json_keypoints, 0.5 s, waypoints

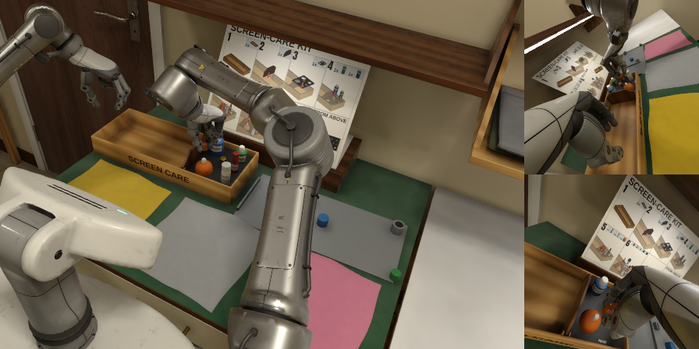R 656 146 136, -1 -1 -100, 97 -26 0, 9, tips 16 35 134, 26 62 136, 6 60 135, -11 46 60. L 621 412 189, -1 0 -100, -50 86 0, 35, tips 14 -25 134, 25 -76 135, 7 -76 135, -11 -43 71. Base. Camera -114 -281 800, 72 24 -65, 39 -92 9
{"right": {"points": [656.9, 146.5, 255.6, 642.0, 149.4, 135.7, 670.1, 141.8, 135.6], "thumb": [16.1, 35.4, 133.8], "index": [26.3, 61.7, 136.1], "middle": [6.1, 59.8, 134.6], "ring": [-10.7, 46.1, 60.2]}, "left": {"points": [621.5, 412.3, 309.4, 606.9, 435.5, 189.4, 634.6, 388.0, 189.4], "thumb": [14.4, -25.1, 134.4], "index": [25.4, -76.4, 135.5], "middle": [6.9, -76.4, 135.4], "ring": [-10.7, -43.5, 71.3]}, "base": [0.0, 0.0, 0.000]}

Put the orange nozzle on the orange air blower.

{"right": {"points": [657.2, 149.7, 225.3, 647.3, 152.0, 105.3, 666.6, 146.8, 105.3], "thumb": [16.1, 42.4, 131.8], "index": [24.6, 54.7, 134.2], "middle": [6.1, 58.8, 134.6], "ring": [-10.8, 46.1, 60.1]}, "left": {"points": [621.7, 411.6, 309.6, 607.1, 434.9, 189.5, 634.8, 387.3, 189.6], "thumb": [14.1, -24.9, 134.4], "index": [25.6, -76.2, 135.5], "middle": [7.1, -76.4, 135.5], "ring": [-10.7, -43.5, 71.4]}, "base": [-0.1, -0.1, 0.000]}
